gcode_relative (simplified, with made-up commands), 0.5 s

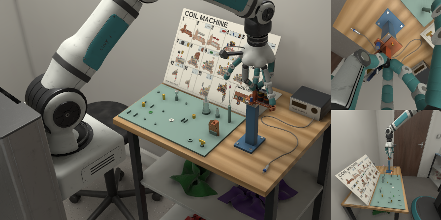R 671 -121 235, 0 0 -100, 99 -11 0, 7, tips 0 -11 146, 94 -30 143, 9 8 145, -4 12 146, -98 -32 141. Base. Camera -444 -944 1162, 54 60 -59, 71 -70 -6

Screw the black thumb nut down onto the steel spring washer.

G91 G1 X0.0 Y0.0 Z0.0 A0.0 B0.0 C0.0 S7.4
M100 (thumb) 0.0 -28.5 21.5
M100 (index) 0.6 0.2 -0.3
M100 (middle) 18.8 17.1 17.0
M100 (ring) -10.3 24.6 18.0
M100 (little) 0.5 0.3 0.7
